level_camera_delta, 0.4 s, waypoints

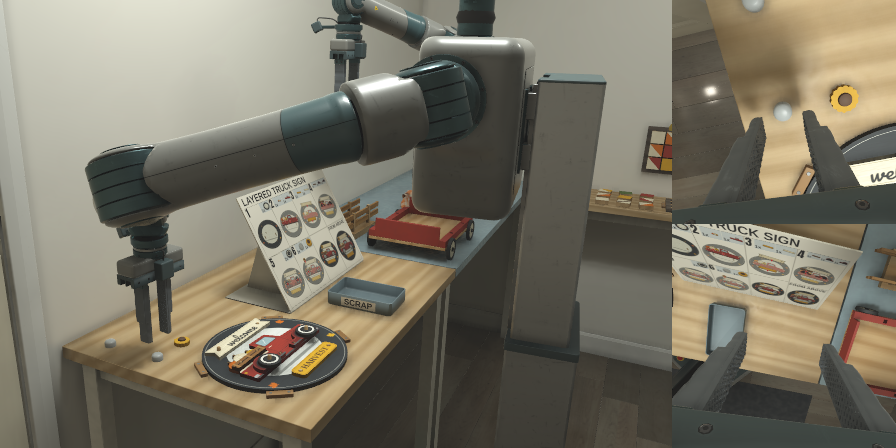R 30 173 1621, -1 100 -1, 39 1 92, 75. L -349 573 1114, 0 100 0, 51 0 86, 39. Base. Camera 636, 1 29 96, 100 -2 0

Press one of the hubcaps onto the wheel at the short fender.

R507485524501495500500 L500500500 B500500500
